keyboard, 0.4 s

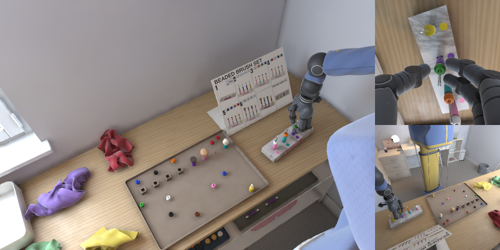R 428 1151 879, -2 100 4, 31 4 -95, 22, tips 0 -23 177, 15 22 178, -15 21 178. Base. Camera 1258, -5 79 61, 100 6 0

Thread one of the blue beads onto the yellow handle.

> a8 r73 s5 z3 thumb 0 -2 0 index 0 1 1 middle 0 2 1
